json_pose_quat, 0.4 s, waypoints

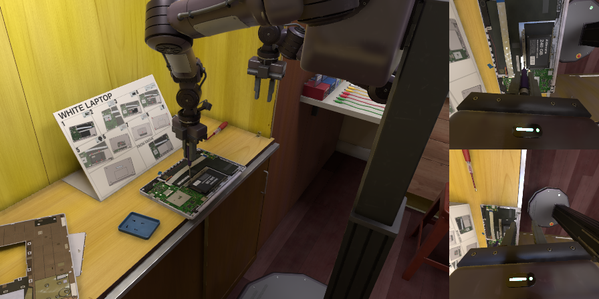R 322 -172 1047, 0 -1 -100, -99 -16 0, 32. L 460 46 881, 0 0 -100, -99 16 0, 15. Base. Camera -99 800 1501, 42 -73 -54, -85 -52 5
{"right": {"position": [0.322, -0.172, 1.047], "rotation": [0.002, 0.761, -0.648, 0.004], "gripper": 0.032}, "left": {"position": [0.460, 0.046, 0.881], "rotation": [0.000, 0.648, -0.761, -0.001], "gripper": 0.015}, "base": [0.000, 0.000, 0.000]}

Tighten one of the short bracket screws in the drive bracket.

{"right": {"rotation": [0.002, 0.761, -0.648, 0.005]}, "left": {"position": [0.459, 0.048, 0.881], "rotation": [0.001, 0.898, -0.441, -0.002], "gripper": 0.000}, "base": [0.001, 0.000, 0.000]}
